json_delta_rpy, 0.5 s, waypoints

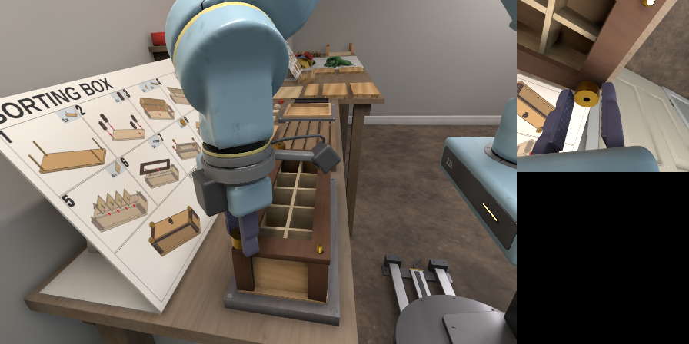R 524 341 86, 0 0 -100, -68 74 0, 33. Base. Camera 443 574 297, 23 -86 -46, -97 -22 -7

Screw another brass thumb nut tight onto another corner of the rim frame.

{"arm": {"position": {"x": -4.1, "y": -15.4, "z": 0.6}, "rotation": {"roll": 0.1, "pitch": -0.3, "yaw": 64.2}}, "base": {"forward": 0.0, "left": -0.4, "turn_left": 0.0}}
